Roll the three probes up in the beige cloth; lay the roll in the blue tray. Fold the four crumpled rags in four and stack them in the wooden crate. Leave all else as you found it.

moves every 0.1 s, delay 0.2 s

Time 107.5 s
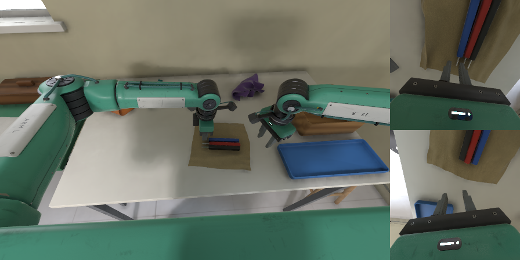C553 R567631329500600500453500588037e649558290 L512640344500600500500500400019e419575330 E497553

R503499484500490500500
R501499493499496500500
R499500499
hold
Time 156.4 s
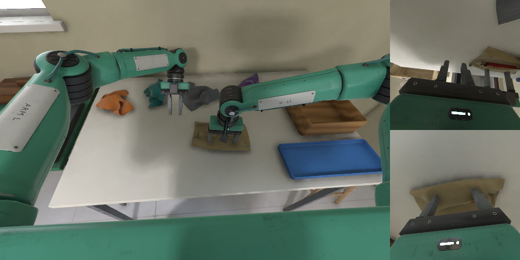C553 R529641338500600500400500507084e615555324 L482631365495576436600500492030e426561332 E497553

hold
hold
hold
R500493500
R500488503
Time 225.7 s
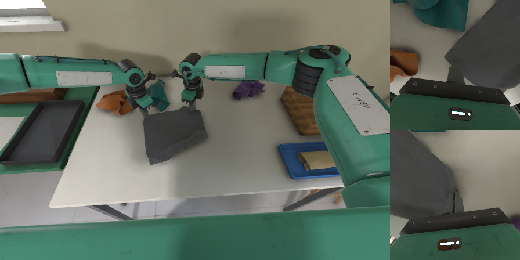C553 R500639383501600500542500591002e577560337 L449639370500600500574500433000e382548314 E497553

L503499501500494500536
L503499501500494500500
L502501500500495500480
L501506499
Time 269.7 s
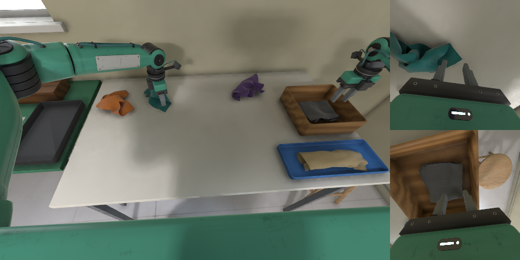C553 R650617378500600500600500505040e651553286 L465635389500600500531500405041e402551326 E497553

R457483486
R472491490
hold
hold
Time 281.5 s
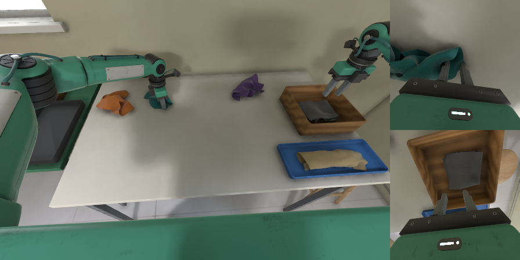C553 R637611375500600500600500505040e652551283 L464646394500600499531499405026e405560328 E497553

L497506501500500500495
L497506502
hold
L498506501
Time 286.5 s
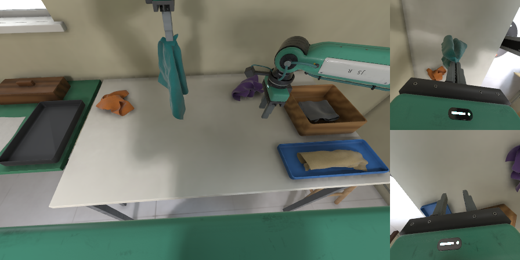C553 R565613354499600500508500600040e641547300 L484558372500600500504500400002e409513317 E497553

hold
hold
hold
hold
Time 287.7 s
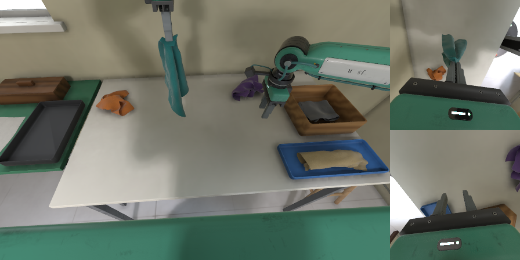C553 R565613354499600500509500600040e641547300 L484558372500600500504500400002e408513317 E497553

hold
hold
hold
hold
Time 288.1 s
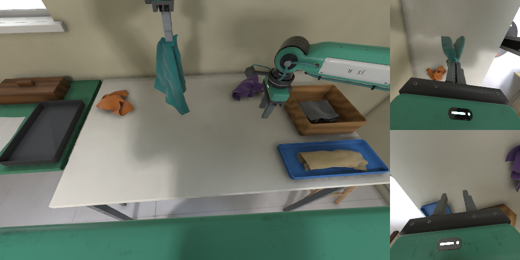C553 R565613354499600500509500600040e641547300 L484558372500600500504500400002e408513317 E497553

hold
hold
hold
hold
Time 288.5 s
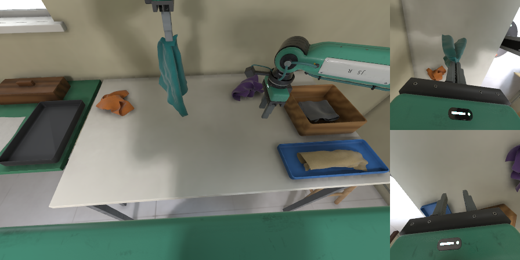C553 R565613354499600500509500600040e641547300 L484558372500600500504500400002e408513317 E497553

hold
hold
hold
hold
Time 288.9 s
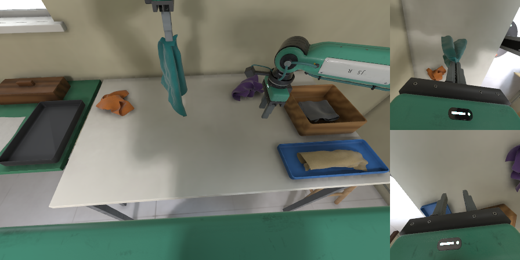C553 R565613354499600500509500600040e641547300 L484558372500600500504500400002e408513317 E497553

hold
hold
hold
hold
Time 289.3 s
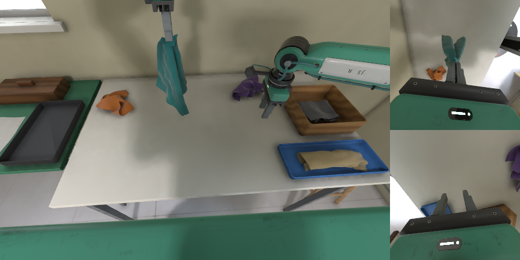C553 R565613354499600500509500600040e641547300 L484558372500600500504500400002e408513317 E497553

hold
hold
hold
hold
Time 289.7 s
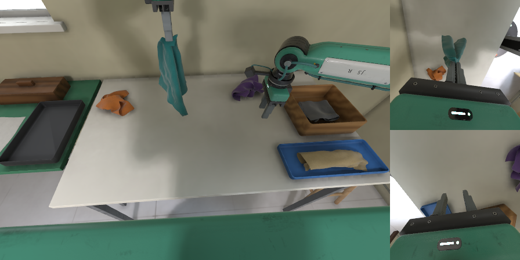C553 R565613354499600500509500600040e641547300 L484558372500600500504500400002e408513317 E497553

L500500501
L505499511500503500500
L511499523500506500500
L515500529500508500500
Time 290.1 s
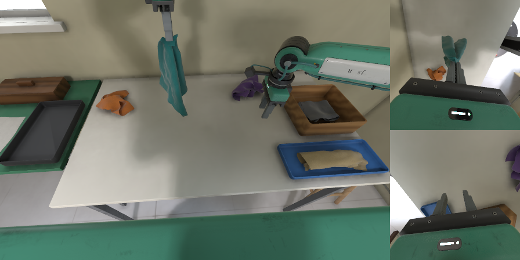C553 R565613354500600500509500600040e641547300 L486558376500600500501500400002e411514318 E497553

L516500529501508500500
L515499529501508500500e537507510
L514499528501508500500e540507509
L513500524501507500500
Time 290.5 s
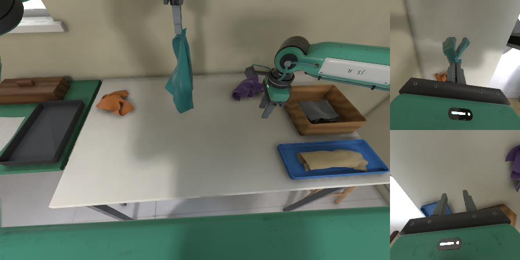C553 R565613353500600500509500600040e641547300 L493559388500600499490499401002e424517323 E497553

L510503519501507500500
L505507510
L500511501
L496514491
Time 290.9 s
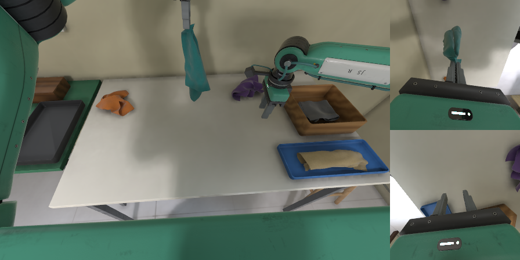C553 R565613353499600500509500600040e640547300 L497560395500600500482500402002e436521325 E497553

L493517484
L490519479e474503499
L489520476
L489520472
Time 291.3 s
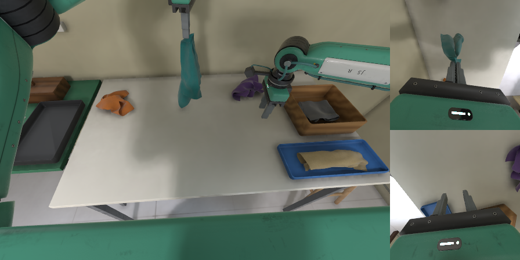C553 R565613353499600500509500600040e641547300 L495568390500600500482500402002e427522325 E497553

L488521470
L487521470
L488521470e475505495
L488521470e477504494
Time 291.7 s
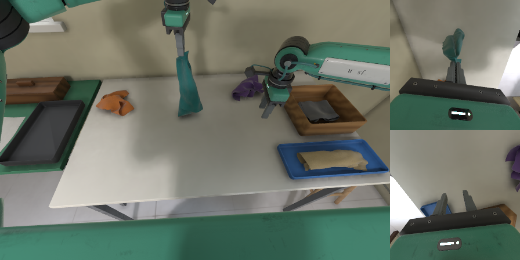C553 R565613353499600500509500600040e641547300 L489578377500600501482501402002e413524323 E497553

L488521470e477506494
L488522471e478508495
L488522472e480508495
L488523472499502500500e481509495
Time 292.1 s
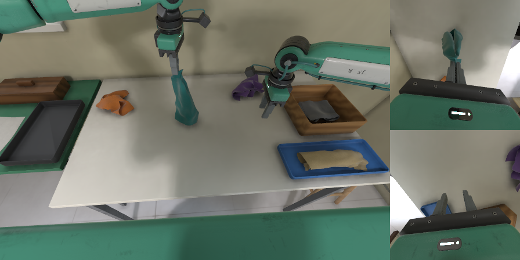C553 R565613354499600500509500600040e641547300 L485588365500600501482501402002e403526320 E497553

L489524473499503500500e483510496
L489524474500503500500e484510496
L490524475500503500500e485510496
L490524475500503500500e487510496
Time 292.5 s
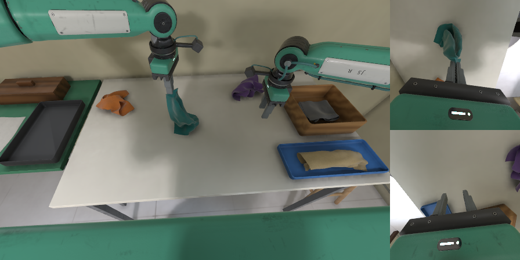C553 R565613354499600500509500600040e641547300 L480598354500600500478500402002e395529318 E497553

L490524475500503500500
L490525475500503500500
L490524476500503500500
L489524475500503500500
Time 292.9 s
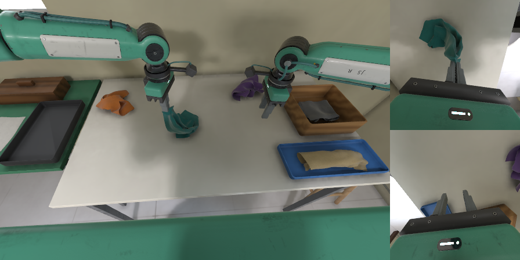C553 R565613354499600500509500600040e641547300 L476607345500600500475500403002e389533316 E497553

L489525475500503500500
L490525475500503500500e491512497
L490524475499503500500e492510497
L490524475499503500500e492512497
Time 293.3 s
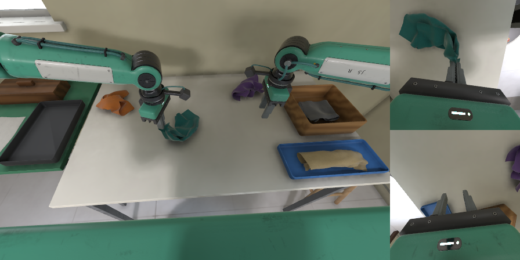C553 R565613354499600500509500600040e641547300 L472618335500600501470501404002e384538314 E497553

L490525475500502500500e492514497
L490525475e492514497
L489526475e493514497
L489525475
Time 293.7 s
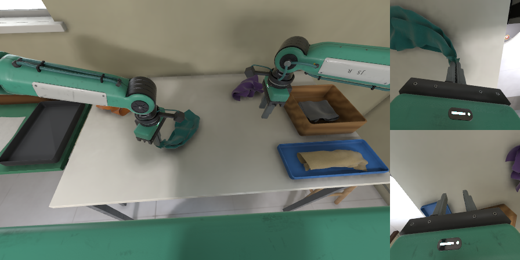C553 R565613354499600500509500600040e641547300 L468630324500600500468500405002e380543313 E497553

L490524476
L493515485
hold
hold
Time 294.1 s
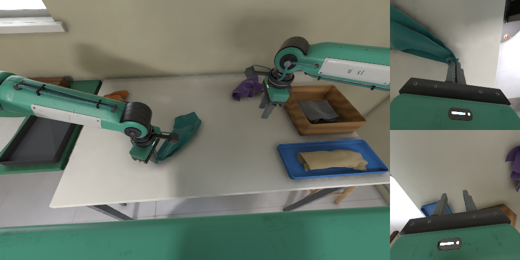C553 R565613354500600500509500600040e641547301 L464638316500600500468500405002e377549311 E497553

hold
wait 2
L500499500
hold
hold
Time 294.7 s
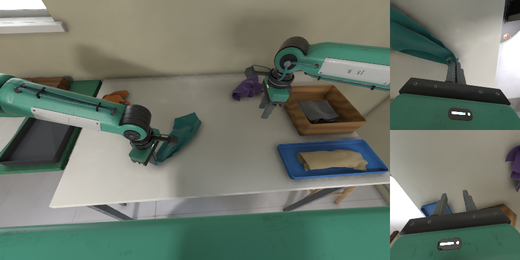C553 R565613354500600500509500600040e641547301 L464638316500600500468500405002e377549311 E497553

L500500499
hold
R497500499500499500500
R485503499500493500500 L500499499
R471506499500487500500
R463508498500484500500
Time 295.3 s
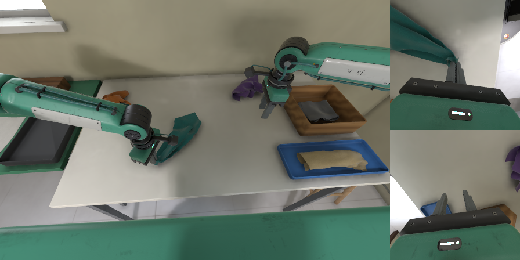C553 R563614354499600500505500600040e639547302 L464639316500600500468500405002e377549312 E497553

R461508498500483500500
R462508498500483500500
R463508499500484500500
R463509499500484500500
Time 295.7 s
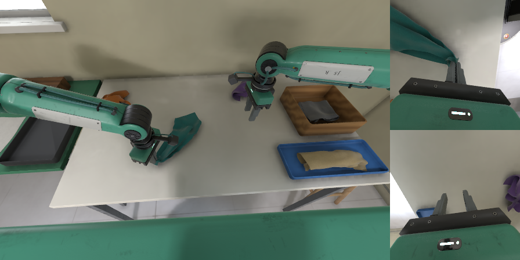C553 R549617354500600500483500599040e629549313 L465639316500600500468500405002e378549312 E497553

R463508499501484500500
R463508498501484500500e469502521
R463508498500483501500
R463508498500483501500
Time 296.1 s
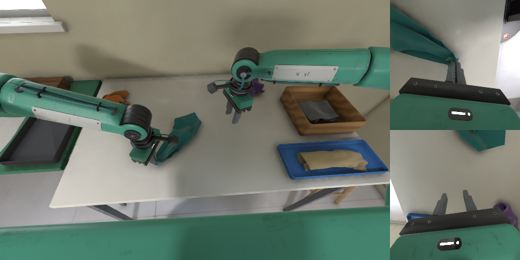C553 R533621354500600500461500592040e617550322 L465638316500600500468500405002e378549312 E497553

R463508499500484500500
R464509499500484500500
R465510498500484500500
R468510498501486501500
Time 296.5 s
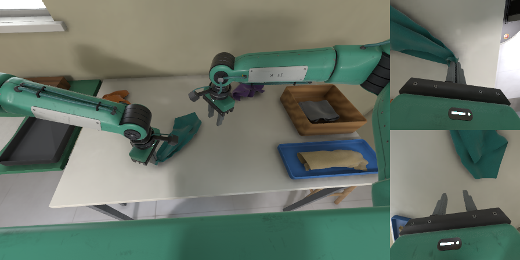C553 R518625354500600500439501580040e603552330 L465638316500600500468500405002e378549312 E497553

R470510498501488501500
R471511498500489501500
R472512498500489500500e472505508
R473512498500489500500
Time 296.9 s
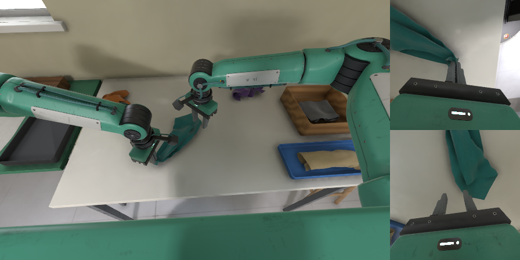C553 R504629353500600500425500566040e591556334 L465638316500600500468500405002e378549311 E497553

R475511498500490500500
R484507498500493500500
hold
hold
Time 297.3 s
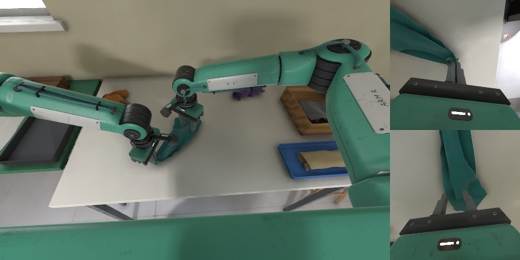C553 R493635353501600499415501553040e581558337 L465638316500600500468500405002e378548311 E497553

hold
hold
hold
hold
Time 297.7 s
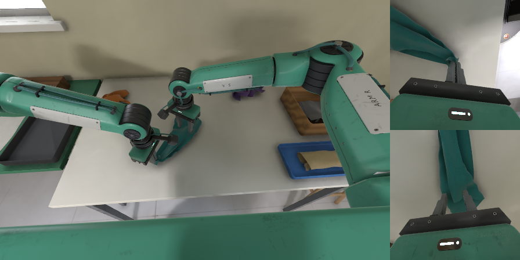C553 R493635353500600500415501552040e581558337 L465638316500600500468500405002e378548311 E497553

R502499499
hold
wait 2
R501512500
R501523500
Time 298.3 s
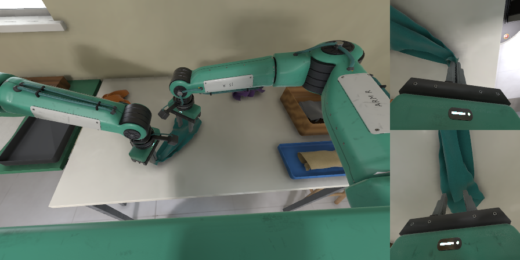C553 R493635353500600500415501552040e581558337 L465638316500600500468500405002e378548311 E497553

R501523500
R501513500
R501505499501500501497
hold
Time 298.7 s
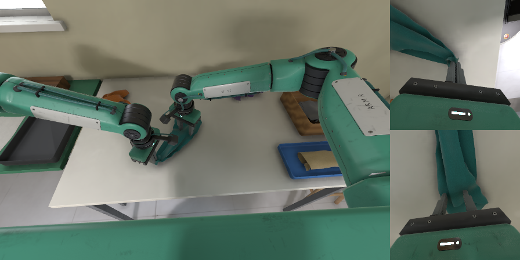C553 R493642353501600499415501552040e581562337 L465638316500600500468500405002e378548311 E497553

R501500499500500500500
hold
R500499499
hold
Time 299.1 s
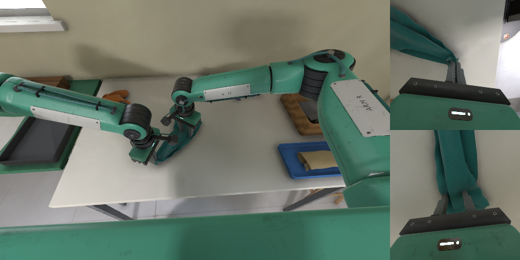C553 R493643353500600500415500552037e581563337 L465638316500600500468500405002e378548311 E497553

hold
hold
R500499499500500500495
R499499500500500500490
hold
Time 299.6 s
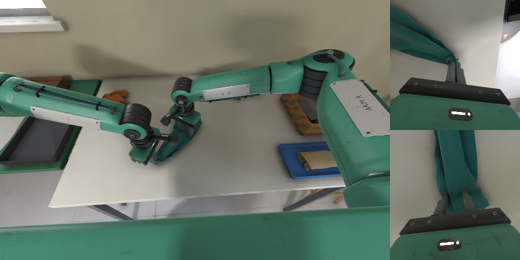C553 R493643353500600500415500552034e581563337 L465638316500600500468500405002e378548311 E497553

R499500500500500500495
hold
R500499500500500500495
R499499500
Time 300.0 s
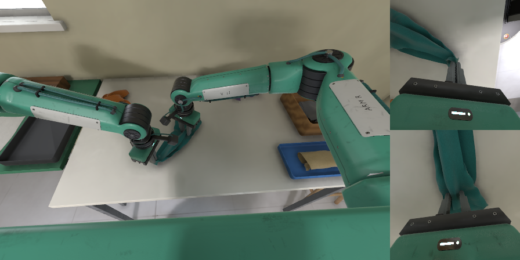C553 R492643354500600500415500552022e580563337 L465638316500600500468500405002e378548311 E497553

R499499500
hold
hold
hold
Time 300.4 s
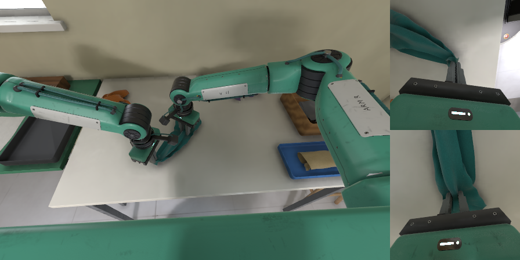C553 R492643354500600499415501552017e579563337 L465638316500600500468500405002e378548311 E497553

R500499500501500500495
R500499500501500500491
hold
R499500499500500501494
R499500500500500501494
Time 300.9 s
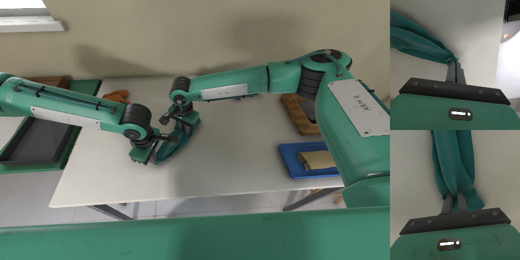C553 R492643354500600500415500552013e579563337 L465638316500600500468500405002e378548311 E497553

R500499500500500500494
hold
hold
hold
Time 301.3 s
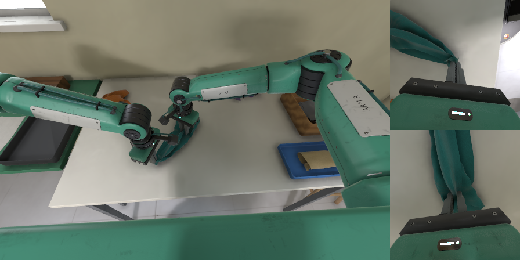C553 R491643354500600500415500552011e579563337 L465638316500600500468500405002e378548311 E497553

hold
R501492499500501500500 L501495500
R503484498500503500500 L501491501500499500500
R504480498500503500500 L501489502500498500500
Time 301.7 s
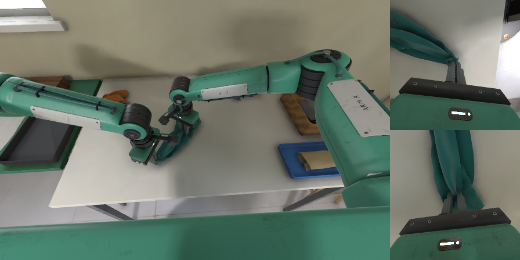C553 R491641354500600500415500553011e579562337 L465637316500600500468500405002e378548311 E497553

R504480498500503500500 L501489502500497500500
R505480498500504500500 L500489503
R506481498500505500500 L500488505500499500500
R509481499500507500500 L501485508e501489499
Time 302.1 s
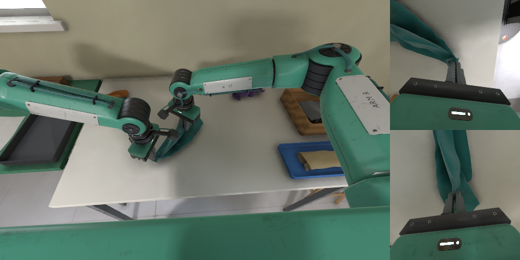C553 R493633354500600500418500558006e582558337 L465632318500600500471500404002e377546310 E497553

R512480500499509499500 L502483510
R515480500499512499500 L502481512500501500500
R515480500500513500500 L502480513500502500500
R516480499500513500500 L502480514500502500500
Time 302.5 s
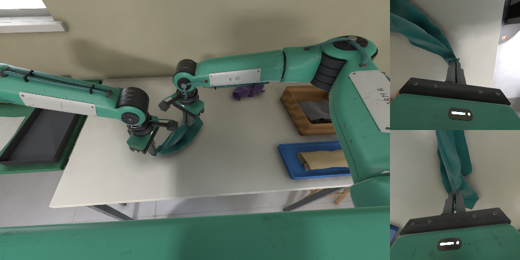C553 R498626354500600500428500569006e586554336 L465626323500600500470500405002e377542310 E497553

R516481499500513500500 L503480515
R515480499500513500500 L503480515500502500500
R513481498500512500500 L504482514
R508488499500508500500 L503488508
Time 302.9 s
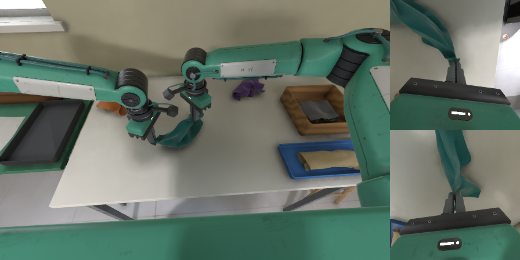C553 R504618354500600500440500580006e593549333 L466618329500600499468500405002e378538309 E497553

R503496499 L501495502
hold
hold
hold
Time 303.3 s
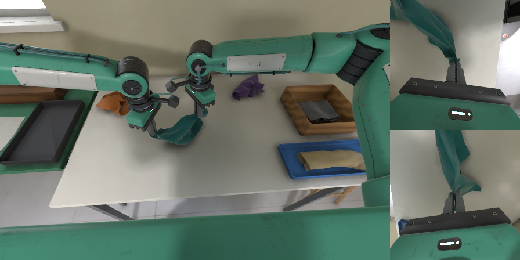C553 R506616353500600500446500584006e595548332 L466616331500600499468500405002e378537309 E497553

hold
hold
L501500499
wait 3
R508489502500505500500 L505489508
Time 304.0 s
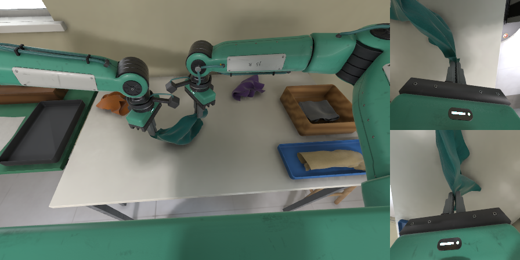C553 R506616353500600500446500584006e595548332 L467616331500600500468500405002e378537310 E497553

R516479505500509500500 L509479517e513489506
R521475507500511500500 L512474521501499500500
R520476506500512500500 L513476520
R519475506500512500500e513486492 L512476521500499500500
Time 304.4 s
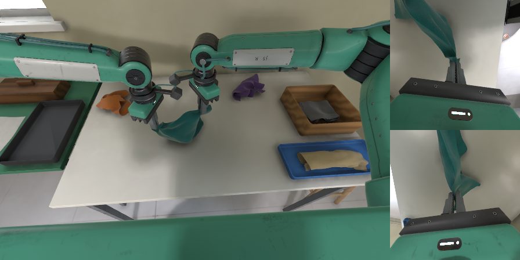C553 R512608356500600500457500590006e600545330 L470608338500600500468500405002e382533311 E497553

R518476506500511499500 L512476521500499500500
R518476506500511499500 L512475521
R517476506500511500500 L513475522501499500500
R517476505500511500500 L513476522e520489508
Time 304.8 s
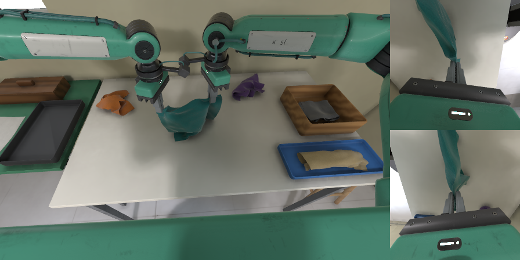C553 R519599358500600500471500596006e606539327 L475599346500600500469500405002e388530314 E497553

R517476505500511500500 L513476522500499500500
R517475505500512500500 L513475521500499500500
R515477505500511500500 L512477520
R509485503500507499500 L508485512501499500500
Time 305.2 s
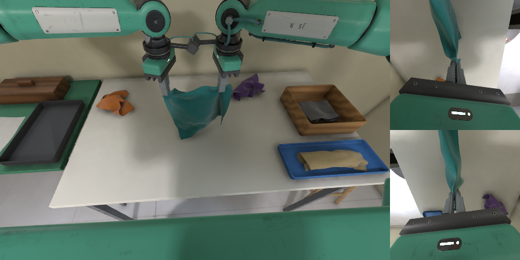C553 R527588361499600500490500599006e611535323 L481588357500600499471500404002e395525317 E497553

hold
hold
hold
hold
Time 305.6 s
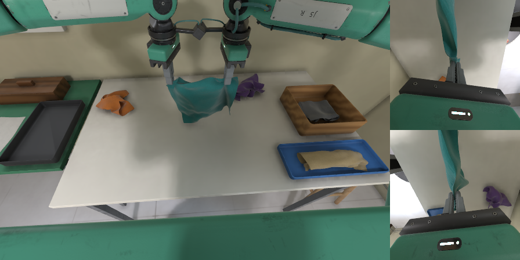C553 R528586362500600500494500600006e612533322 L483586359500600500472500404002e398524318 E497553

hold
hold
hold
hold
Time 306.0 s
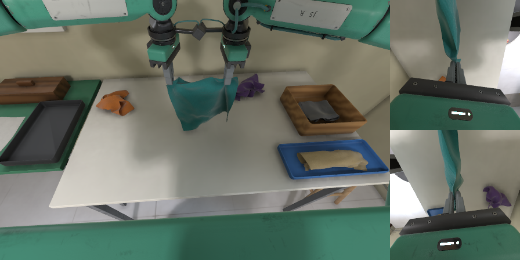C553 R528586362500600500494500600006e612533322 L482586359500600500472500404002e398524318 E497553

hold
hold
hold
hold
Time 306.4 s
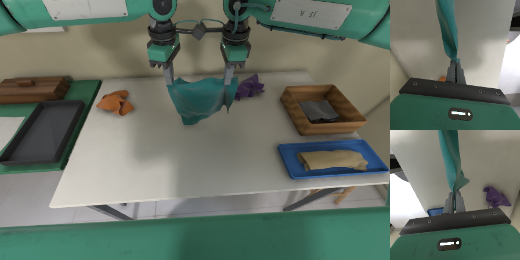C553 R528586362500600500493500600006e612533322 L482586359500600500472500404002e398524318 E497553

hold
hold
hold
hold
